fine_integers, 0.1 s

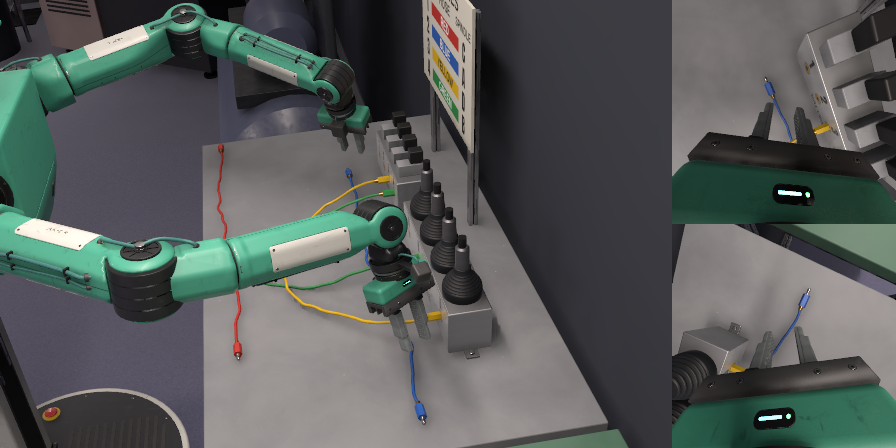R 791 -445 106, 19 -28 -94, -83 -56 0, 31. L 791 233 106, 17 30 -94, 85 -53 -1, 32. Base. Camera 599 -1456 1035, 7 83 -56, 99 -13 -8
79083,-44522,10562,25991,-13875,4486,3150,79054,23262,10611,-25627,-14184,-4443,3150,0,0,0

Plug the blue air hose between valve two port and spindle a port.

78859,-46365,10124,24615,-15833,4202,3150,78766,24406,10213,-24183,-16139,-4248,3150,11,1,-1
